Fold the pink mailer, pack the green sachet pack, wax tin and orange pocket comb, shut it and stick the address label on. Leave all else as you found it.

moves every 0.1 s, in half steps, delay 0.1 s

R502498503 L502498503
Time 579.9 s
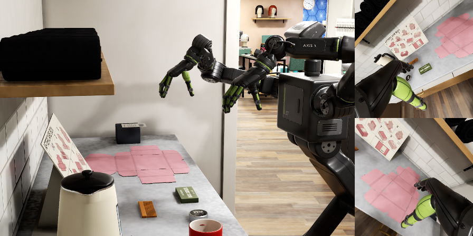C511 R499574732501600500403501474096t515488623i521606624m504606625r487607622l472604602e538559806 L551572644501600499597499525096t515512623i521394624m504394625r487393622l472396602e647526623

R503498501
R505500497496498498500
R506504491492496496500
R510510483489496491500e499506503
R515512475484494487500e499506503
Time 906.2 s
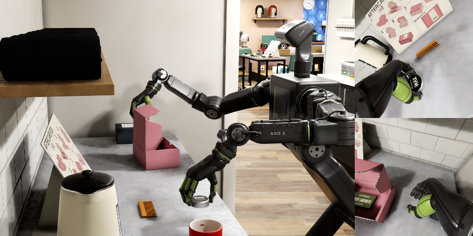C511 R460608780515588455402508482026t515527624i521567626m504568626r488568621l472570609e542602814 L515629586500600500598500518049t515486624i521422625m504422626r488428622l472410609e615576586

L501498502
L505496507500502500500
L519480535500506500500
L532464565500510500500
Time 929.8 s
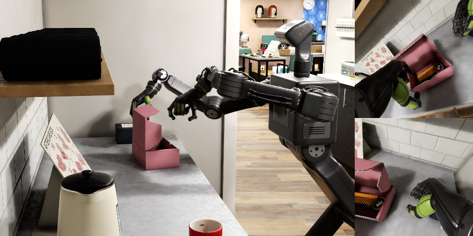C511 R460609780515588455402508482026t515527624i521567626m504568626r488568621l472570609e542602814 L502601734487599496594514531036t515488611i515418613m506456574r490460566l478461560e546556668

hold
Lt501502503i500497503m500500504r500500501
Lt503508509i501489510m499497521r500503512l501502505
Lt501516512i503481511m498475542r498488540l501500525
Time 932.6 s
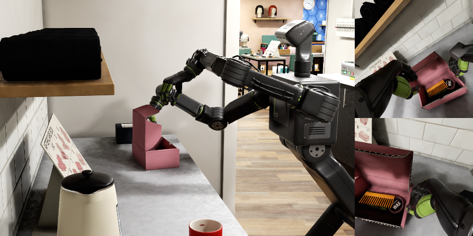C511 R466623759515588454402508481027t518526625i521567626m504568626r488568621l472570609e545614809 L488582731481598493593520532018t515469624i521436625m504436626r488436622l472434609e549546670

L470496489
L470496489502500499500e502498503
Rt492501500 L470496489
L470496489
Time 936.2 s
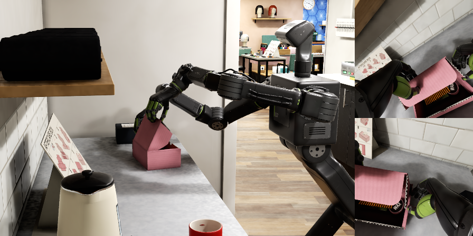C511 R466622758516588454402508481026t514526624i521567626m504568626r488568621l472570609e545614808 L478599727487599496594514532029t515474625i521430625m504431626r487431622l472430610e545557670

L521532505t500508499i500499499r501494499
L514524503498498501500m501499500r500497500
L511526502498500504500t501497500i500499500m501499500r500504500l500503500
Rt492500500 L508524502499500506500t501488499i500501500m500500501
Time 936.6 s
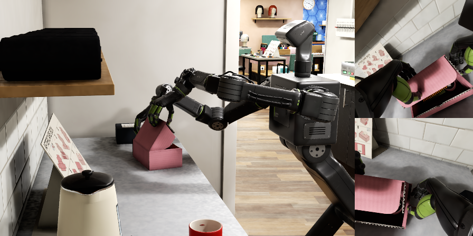C511 R467623758516587454402508481026t515527624i521567626m504568626r488568621l472570609e545614808 L481604728487599495593514535045t515486624i521426625m504426625r487425621l472425610e545560670

L511526502497500509500m500501500e498518497
L514528503492500517500r500501500e496530498
L517532503491500523500t500493500i500503500m500503499e494544499
Rt492499501 L517534503492500524500e495544503
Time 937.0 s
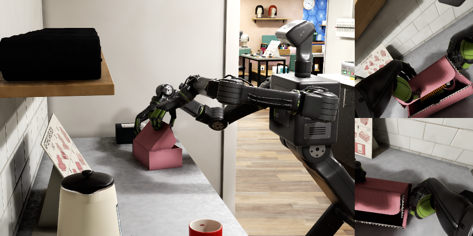C511 R467623758515588454402508481025t515527624i521567626m504568626r488568621l472570609e545614808 L483608729478597492591523534039t515480624i521426625m504425625r488428621l472428610e544563669

L516534501491500523500r500501500e497544507
L514534503491500523500m500501500e497550509
Rt492498500e510508500 L513532501493498522500e500550510
Rt492497500 L510528500494498519500r500501500e502544506
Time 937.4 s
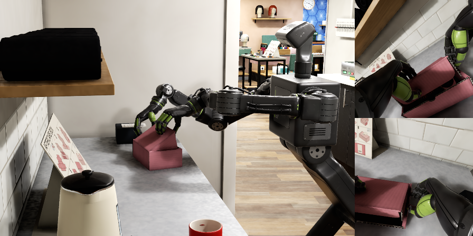C511 R467622758515588454402508481024t515528625i521567626m504568626r488568621l472570609e545614808 L486614730461591486585542531038t515480624i521427625m504426624r488429621l472428610e544573670

Rt493498500 L506522498495500511500e501530509
Rt493498500 Le501512504
hold
Lt500493499i500503500m500503500l501502500
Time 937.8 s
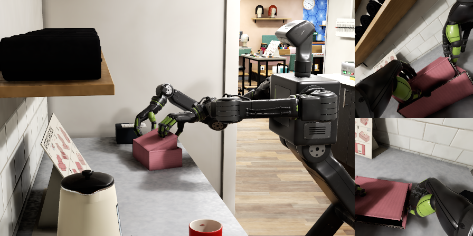C511 R466622758515587454402507481026t515527625i521567626m504568626r488568621l472570609e545614808 L487618731453586483581551530038t515479624i521427625m504426624r488429621l472428610e544579671

Lr500501500
Rt493497500 L499502496501498497500t500495499i500502500m500502500l500501500
L503500498505496487500t500498500i500501500m500501500l500499500
L507496500509494474500t500501500i500498500m500499500r500499500l499497500
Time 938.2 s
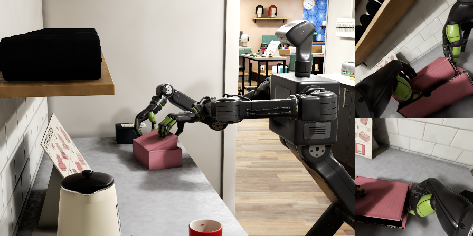C511 R466622758515587454402507481026t515527625i521567626m504568626r488568621l472570609e545614808 L488618731454587483582549531037t515479624i522427625m504426625r488429621l472429610e544579671

Rt494497499 L507494500511496470500t500503500i500496500m500497500r500496500l500495500
L507496500513498469500t500504500i500495500m500496500r500494500l500494500
L507498500513500469500t500517500i500483500m500486500r500484500l501484499e499488496
L507500500511500470500t500519500i499478500m499481500r500483501l500482498e498472497
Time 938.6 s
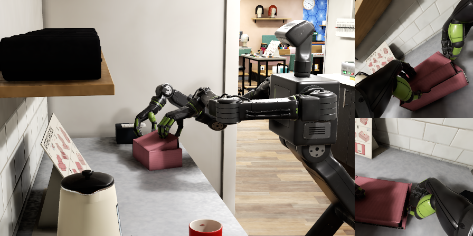C511 R466623758516588454402508481027t516526624i521567626m504568626r488568621l472570609e545614808 L490617732475596490589527536049t515484625i522421625m505419625r488424622l472423610e544579671

L504500499509500474500i499486500m499481499r500485500e499472498
Rt494499501e506508501 L507502500509500477500t500505499i500498499m500492499e500480500
L506502501508500483500i500503500m500499500l500497499
L508510502507500486500m500504501
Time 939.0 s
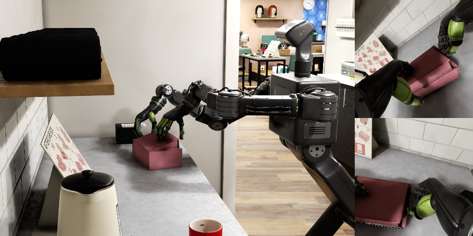C511 R466623758515588454402507481027t516526624i521567626m504568626r488568621l472570609e545614808 L491618732493600497592507538084t515500624i521403625m504400624r487406622l472406608e544573670

L511512502505500489500i500503501m500506501
L511512502m500507501
L508512502501500497500m500507500
L508512502m500507501
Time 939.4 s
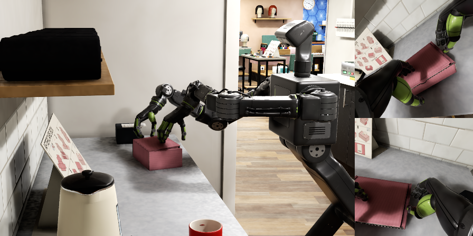C511 R466623758515588454402508481026t516526624i521567626m504568626r488568621l472570609e545614808 L493620733499600499593501538081t515500624i521406626m504403625r487406622l472404607e544574670

L507512500i500499500
L507512500m500504501
Rt493498501 L504510499m500503500
L502510499
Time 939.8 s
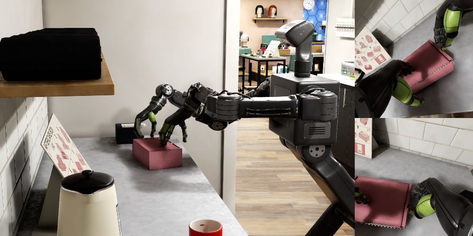C511 R466623758515588454402507481026t516526624i521567626m504568626r488568621l472570609e545614808 L495622733499600499593501538079t515500624i521406626m504406625r487406622l472404607e544576670

L502510499m500503500
Rt493497500
Lm500502501
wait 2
R503500498503494501500t493493500i500503500m500503500r500503500l500503500 L501478494502504496500e499484491
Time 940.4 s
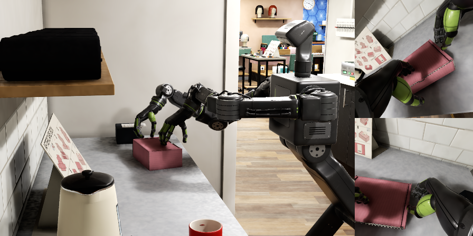C511 R466623758515588454402507481026t516527625i521567626m504568626r488568621l472570609e545614808 L495622733499600499593502538079t515500624i521405626m504406625r487406622l472404607e544576670

R499480503503488501500e500498500 L499452488502510496500e499460481
R489458530t496493500e485472503 L496450476501520497500m500499500e500460464
R483444557501496502500t503500500 L498466465498532497500m500498500
R486446572505502511500t505503500 L496480462498536497500m500498500
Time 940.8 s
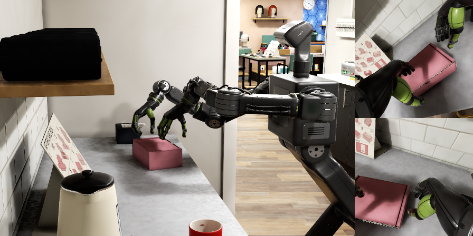C511 R463616765518588456403508476035t510520625i521570626m504571626r488571621l472573609e542608809 L493614729501600499597499523079t515500624i521405626m504407625r487406622l472404607e544569662

R493458575509506520500 L493490461498536497500
R500470568511510527500 L493490461499536498500m500499500
R508480555513512530500 L493490461497536499500
R513484547516512530500 L493492461496534498500
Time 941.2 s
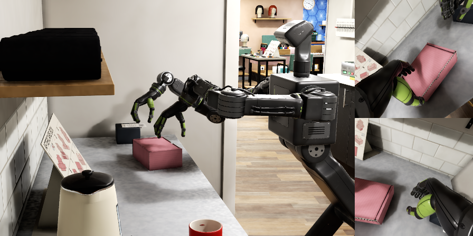C511 R462610779502592461402494481032t514523625i521570626m504571626r488571621l472573609e546607816 L492613722502600497600498499080t515500624i521405626m504406625r487406622l472404607e545569653

R515484543516512530500 L492492460498534497500
R514488541514512531500 L493492461498536497500
R514490541514510531500 L493492461498536497500e512500460
R514490541514510531500 L493492461498534497500e511500466
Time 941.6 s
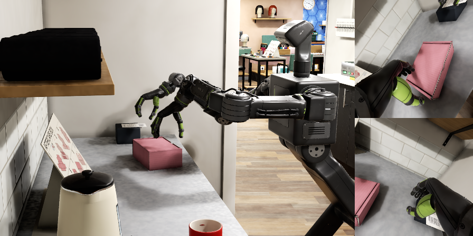C511 R463607789476593473405472488032t514523625i521570626m504571626r488571621l472573609e556611825 L490611713503600493596495472080t515500624i521405626m504406625r487406622l472404607e547570642

R514492541514512531500 L493492461498536497500e512502468
R514498541513512530500 L493492461498536497500
R514500541513512530500 L492490460497536499500
R514502541514512531500 L493490461499536498500
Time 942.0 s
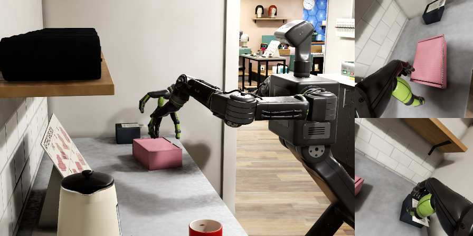C511 R465606800452587485413451493032t514523625i521570626m504571626r488571621l472573609e568615830 L488610705504599490585492447080t515500624i521405626m504406625r487406622l472404607e550570635

R513506540516510530500 L494494463498532497500
R511508541516510530500 L497494478499520498500
R512510543514512531500
R512512543514512531500 L503498498
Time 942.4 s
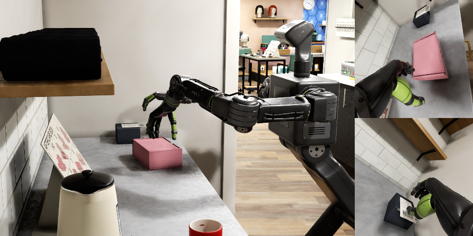C511 R466608810432574499427433493032t514523625i521570626m504571626r488571621l472573609e579623831 L486609699503599489573490432080t515500624i521405626m504406625r487406622l472404607e551572632

R513516540515512529500
R515540533511510524500
R519558524510506518500
R513540513504504509500
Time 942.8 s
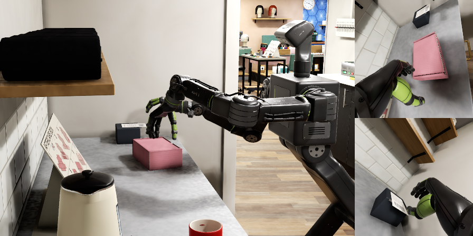C511 R468614819420558511441420492032t514523625i521570626m504571626r488571621l472573609e589633825 L486609699503599489573490432080t515500624i521405626m504406625r487406622l472404607e551572631

R507512503
hold
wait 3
R501496497
hold
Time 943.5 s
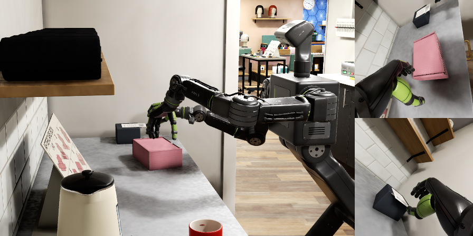C511 R469618820418556513443418492032t514523625i521570626m504571626r488571621l472573609e593636822 L486609699503599489573490432080t515500624i521405626m504406625r487406622l472404607e551572631

hold
R503496498
hold
R501498497t501506500i500494500m500494500r500496500l500495500
R491506497
R478516496t500506500i500494500m500494500r500496500l500495500
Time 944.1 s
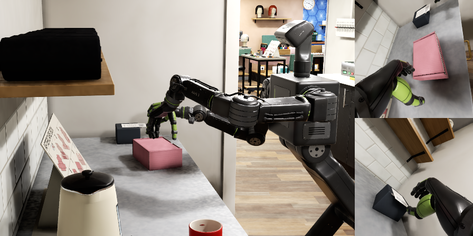C511 R469617820418556513443418492030t515524625i521569626m504569626r488570621l472571609e593636822 L486609699503599489573490432080t515500624i521405626m504406625r487406622l472404607e551572631

R472518495t500505500i500494500m500494500r500496500l500494500
R473518496t500505500i500494500m500494500r500496500
R475518495t500505500i500494500m500494500r500496500l500494500
R477516494t500506500i500494500m500494500r499496500l500494500
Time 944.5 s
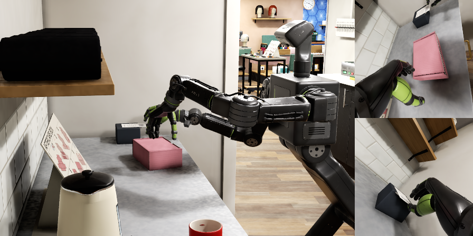C511 R462623819418556513443419491012t515533625i521559626m504560626r488564621l472563609e587637819 L486609699503599489573490432080t515500624i521405626m504406625r487406622l472404607e551572631

R488508496501498502500t500506500i500494500m500494500r499496500l500494500
Rt500506499i500494499m500494499r500495500l500494500
R502498499t500502499i500497499m500499499r500493500l500493500
Rt500506498i500495498m500499499r500489500l501494500
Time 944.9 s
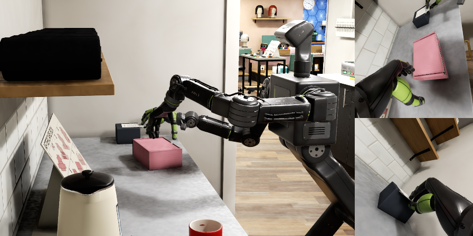C511 R460624818418555512443418491001t515537625i521555626m504553626r487558621l472555610e586636819 L486609699503599489573490432080t515500624i521405626m504406625r487406622l472404607e551572631

Rt501512496i499492497m500498499
Rt501515495i499491497m501497499 L502498499
Rt501513495i499490496m501497498
Rm500496498r501498499
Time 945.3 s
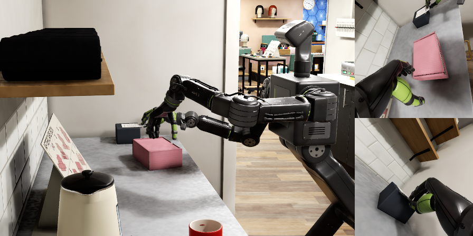C511 R460624818418555512444418491000t515540624i521555626m504553625r487549622l473550610e586636819 L486609699503599489573490432080t515500624i521405626m504406625r487406622l472404607e551572632

Rt501511496r501497499
R502500499m500496498
R501488497r500498499
R498474497
R493464497
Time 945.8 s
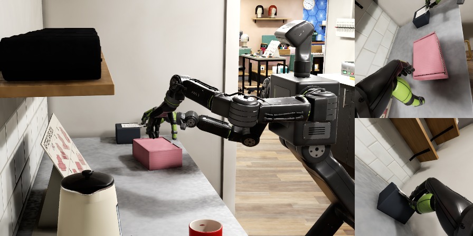C511 R459623818418556512443418491000t515540624i521553625m504552624r487548622l473550610e585636819 L486609699503599489573490432080t515500624i521405626m504406625r487406622l472404607e551572632

R491458497
R487456495
R482456495
R479452495
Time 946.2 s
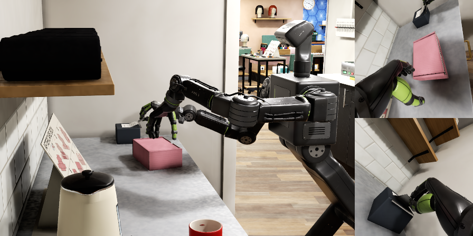C511 R457616818418556512443418491000t515541624i521552625m504552624r488547621l473550610e581633821 L486609699503599489573490432080t515500624i521405626m504406625r487406622l472404607e551572632

R482446495500500500500
R491444497
R499446498
R503466498
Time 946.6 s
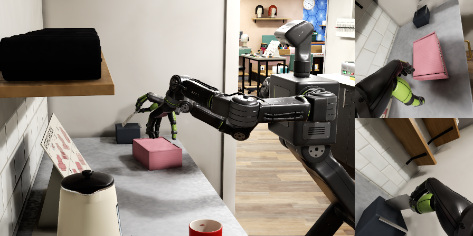C511 R452605817418556512443418491000t515541624i521552625m504552624r488547621l473550610e574629822 L486609699503599489573490432080t515500624i521405626m504406625r487406622l472404607e551572631

hold
hold
hold
hold
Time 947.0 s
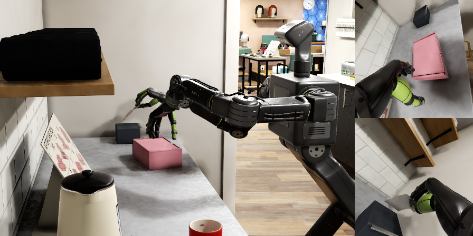C511 R453601817418556512443418491000t515541624i521552625m504552624r488547621l473550610e573627823 L486609699503599489573490432080t515500624i521405626m504406625r487406622l472404607e551572631

hold
Rt502510496i500494497m500496498
hold
hold
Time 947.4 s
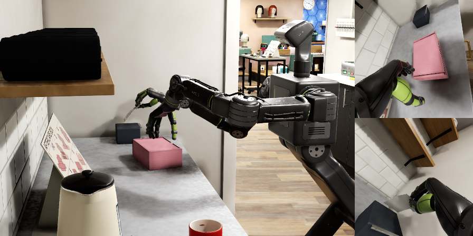C511 R453601817418556512443418491000t515541623i521552625m504552624r488547621l473550610e573627823 L486609699503599489573490432080t515500624i521405626m504406625r487406622l472404607e551572631

R515496461500498500500
R526496421500494500500
R531496406500494500500
R529496408500494500500
